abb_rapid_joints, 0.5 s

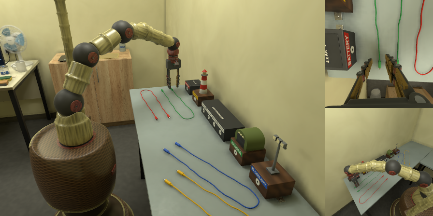R joints -56 33 28 52 0 66 -58, 447 616 850, 1 1 -100, -91 -41 -1, 44. Torso joints 61. Base. Camera 585 -881 1452, -13 88 -46, 99 14 -1
MoveAbsJ [-56.0,32.5,27.8,52.4,-0.3,66.1,-58.0], vmax, fine, tool0;
g_MoveTo 44.0;
Set_torso [61.0];
Set_base [0.0,0.0,0.0];

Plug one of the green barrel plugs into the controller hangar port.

MoveAbsJ [-56.1,32.6,28.0,52.5,-0.3,65.5,-58.0], vmax, fine, tool0;
Set_base [0.0,0.1,0.0];
